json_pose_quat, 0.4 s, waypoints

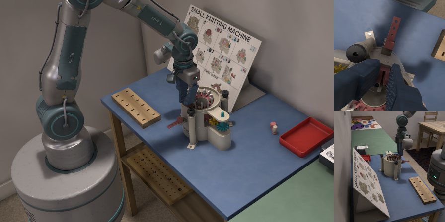R 450 -81 172, -2 4 -100, 1 100 4, 14. Base. Camera -309 -1098 1160, 43 64 -63, 79 -61 -8
{"arm": {"position": [0.450, -0.081, 0.172], "rotation": [0.009, -0.006, -1.000, -0.018], "gripper": 0.014}, "base": [0.000, 0.000, 0.000]}

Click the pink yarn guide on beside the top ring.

{"arm": {"position": [0.450, -0.081, 0.166], "rotation": [0.008, -0.006, -1.000, -0.018], "gripper": 0.000}, "base": [0.000, 0.001, 0.000]}
